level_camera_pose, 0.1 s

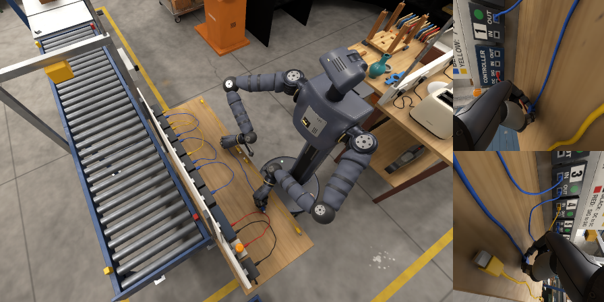R -35 1212 746, -30 74 60, -90 -2 -44, 2, tips 15 35 124, 17 60 127, 7 43 69, -10 40 61, -21 40 55. L 171 1213 338, 22 75 -63, 94 1 35, 2, tips 15 -35 124, 15 -60 126, 7 -44 71, -10 -40 63, -21 -40 56. Base. Camera 1227, -2 87 49, 100 2 0
R491803437470574560410498456002t500500500i500500500m500500500r500500500l500500500 L543803334522575437594501535002t500500500i500500500m500500500r500500500l500500500 B500500500

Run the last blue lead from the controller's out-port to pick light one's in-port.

R492801437470574560410499456000t502514495i502481493m500500497r500500498l500500498 L543801335523575438594500535000t501486495i503518493m500500498r500500498l500500498
